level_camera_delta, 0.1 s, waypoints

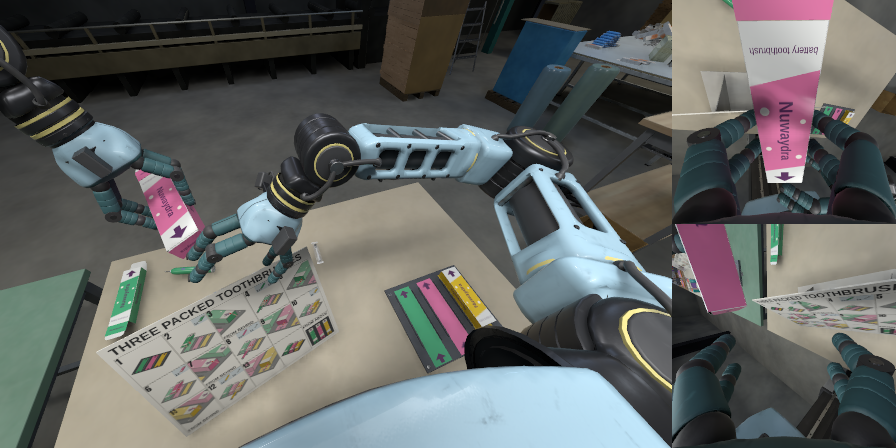R -150 308 170, -63 72 -29, 65 69 31, 101, tips 18 -59 131, 19 58 131, -19 59 131, -19 -58 131. L -279 268 261, 29 95 3, 77 -26 58, 46, tips 19 31 131, 19 -31 131, -19 -30 131, -19 32 131. Base. Head -20 50. Camera 1566, 0 77 64, 100 0 0

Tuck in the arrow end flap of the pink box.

R508498494500500500502t501500500i500500500m500500500r500500500 L500499500500500500485t500491499i500515497m500514497r500486497 B500500500 E501500
